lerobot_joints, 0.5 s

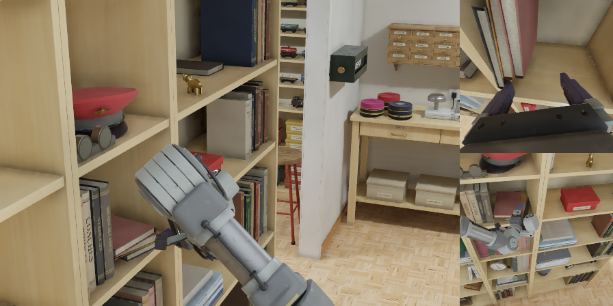R joints -51 45 -59 124 163 67 -61, 636 87 75, 96 28 -9, 1 28 96, 93. Torso joints 514. Camera -710 494 686, 87 -38 -31, -40 -92 0
{"j1.pos": -50.9, "j2.pos": 44.6, "j3.pos": -59.4, "j4.pos": 124.1, "j5.pos": 162.8, "j6.pos": 67.2, "j7.pos": -61.0, "grip.pos": 99, "t1.pos": 513.6}

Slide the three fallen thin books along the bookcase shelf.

{"j1.pos": -51.7, "j2.pos": 41.7, "j3.pos": -61.0, "j4.pos": 124.4, "j5.pos": 159.0, "j6.pos": 64.4, "j7.pos": -60.4, "grip.pos": 100, "t1.pos": 513.7}
